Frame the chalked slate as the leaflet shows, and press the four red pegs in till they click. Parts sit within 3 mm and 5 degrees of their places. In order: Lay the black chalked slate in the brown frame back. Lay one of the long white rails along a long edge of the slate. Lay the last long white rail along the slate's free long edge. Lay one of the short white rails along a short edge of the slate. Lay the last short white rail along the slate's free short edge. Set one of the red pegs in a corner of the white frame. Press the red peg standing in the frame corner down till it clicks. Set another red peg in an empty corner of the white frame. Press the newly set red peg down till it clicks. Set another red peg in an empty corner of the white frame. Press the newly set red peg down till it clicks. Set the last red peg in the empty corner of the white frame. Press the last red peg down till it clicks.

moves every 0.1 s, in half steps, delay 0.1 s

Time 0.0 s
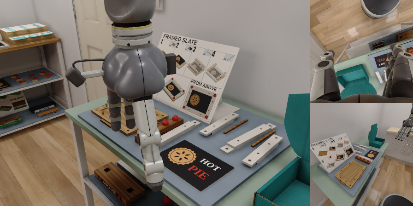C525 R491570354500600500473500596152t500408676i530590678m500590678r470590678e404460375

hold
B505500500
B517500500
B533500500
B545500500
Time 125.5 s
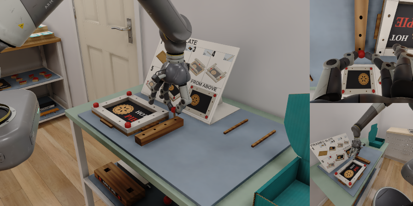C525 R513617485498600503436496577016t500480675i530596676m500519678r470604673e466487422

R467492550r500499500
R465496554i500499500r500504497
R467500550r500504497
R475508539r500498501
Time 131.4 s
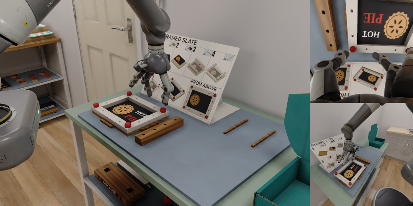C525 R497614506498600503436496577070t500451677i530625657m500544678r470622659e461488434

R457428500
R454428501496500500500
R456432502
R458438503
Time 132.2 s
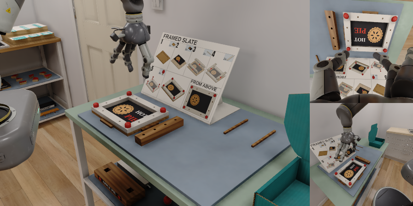C525 R480587506500600501436499577069t500453676i530625657m500545678r470622659e444472427

R482486500
R491494500
hold
hold
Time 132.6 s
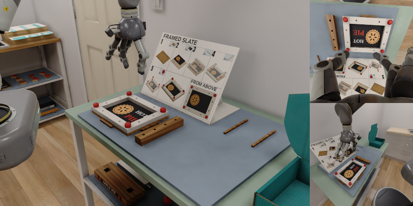C525 R477584506500600500436500577069t500453676i530625657m500545678r470622659e441470426

R500500500
hold
hold
hold
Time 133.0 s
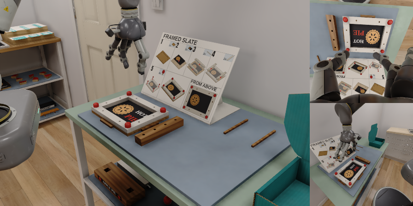C525 R477584506499600500436500577069t500453676i530625657m500545678r470622659e441470426

hold
hold
hold
hold
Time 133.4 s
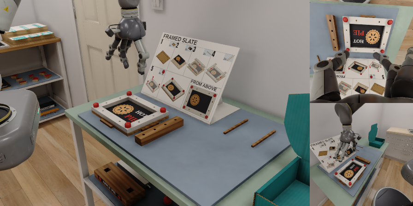C525 R477584506499600500436500577069t500453676i530625657m500545678r470622659e441470426

done
